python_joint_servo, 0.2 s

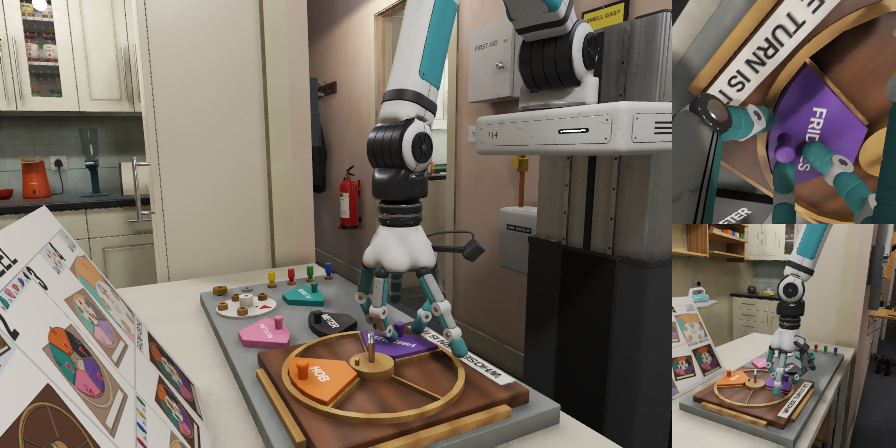R joints -18 49 112 0 19 27, 501 141 68, 0 0 -100, 99 -16 0, 32, tips 0 -25 146, 104 -34 136, 14 19 146, -14 20 146, -104 -34 137. Torso joints 838. Base. Camera 827 670 319, -39 -90 -16, -92 40 -3
arm.servo_j([-0.307, 0.850, 1.955, 0.002, 0.335, 0.466])
arm.gripper.move(0.032)
arm.move_thumb(0.000, -0.025, 0.146)
arm.move_index(0.104, -0.034, 0.136)
arm.move_middle(0.014, 0.019, 0.146)
arm.move_ring(-0.014, 0.020, 0.146)
arm.move_little(-0.104, -0.034, 0.137)
torso.move(0.838)
base.move(0.000, 0.000, 0.000)

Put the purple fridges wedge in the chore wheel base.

arm.servo_j([-0.306, 0.838, 1.960, 0.002, 0.341, 0.465])
arm.gripper.move(0.042)
arm.move_thumb(0.000, -0.026, 0.146)
arm.move_index(0.110, -0.036, 0.131)
arm.move_middle(0.018, 0.024, 0.146)
arm.move_ring(-0.018, 0.025, 0.146)
arm.move_little(-0.112, -0.037, 0.130)
